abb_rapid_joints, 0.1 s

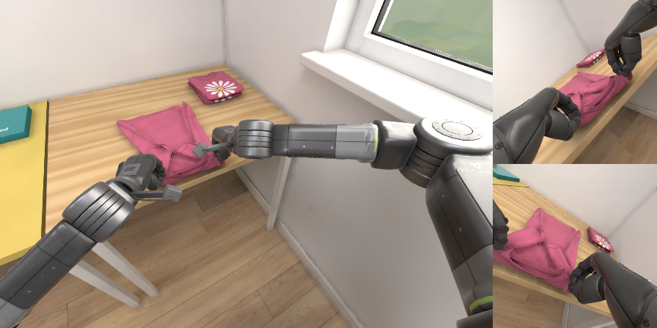R joints 96 31 -96 101 -140 57 -104, 600 -32 44, 18 15 -97, 95 21 21, 0, tips 16 43 122, 21 57 125, 4 54 125, -13 50 122, -28 52 109. L joints 45 34 -43 125 8 -80 55, 540 126 45, 38 -11 -92, -92 1 -38, 0, tips 17 -46 120, 21 -60 125, 4 -57 124, -12 -53 121, -27 -56 110. Torso joints 179. Base. Camera 163 -16 479, 67 -15 -73, -18 -98 3
T_ROB_R: MoveAbsJ [96.4,31.0,-96.0,101.4,-140.0,56.9,-103.6], vmax, fine, tool0;
T_ROB_R: g_MoveTo 0.0;
T_ROB_R: Set_thumb [16.1,43.0,122.5];
T_ROB_R: Set_index [20.6,56.8,125.4];
T_ROB_R: Set_middle [4.0,53.7,124.6];
T_ROB_R: Set_ring [-12.9,50.2,121.5];
T_ROB_R: Set_little [-27.6,51.9,109.0];
T_ROB_L: MoveAbsJ [44.6,34.2,-42.6,125.0,8.4,-79.9,54.7], vmax, fine, tool0;
T_ROB_L: g_MoveTo 0.0;
T_ROB_L: Set_thumb [17.0,-46.0,120.4];
T_ROB_L: Set_index [20.9,-59.9,125.4];
T_ROB_L: Set_middle [4.2,-57.3,124.2];
T_ROB_L: Set_ring [-12.4,-53.4,121.3];
T_ROB_L: Set_little [-27.4,-56.1,109.6];
Set_torso [178.6];
Set_base [0.0,0.0,0.0];

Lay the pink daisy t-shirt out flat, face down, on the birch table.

T_ROB_R: MoveAbsJ [94.6,31.9,-96.4,103.1,-144.0,56.8,-101.4], vmax, fine, tool0;
T_ROB_R: Set_thumb [18.2,61.8,113.3];
T_ROB_R: Set_index [19.8,41.8,119.4];
T_ROB_R: Set_middle [3.9,48.6,121.6];
T_ROB_R: Set_little [-27.5,51.9,109.0];
T_ROB_L: MoveAbsJ [42.1,34.3,-43.3,125.7,5.3,-78.2,55.8], vmax, fine, tool0;
T_ROB_L: Set_thumb [18.0,-59.0,114.2];
T_ROB_L: Set_index [20.2,-45.9,120.1];
T_ROB_L: Set_middle [4.6,-52.7,121.9];
T_ROB_L: Set_little [-27.0,-56.7,109.6];
Set_base [0.2,0.0,0.0];
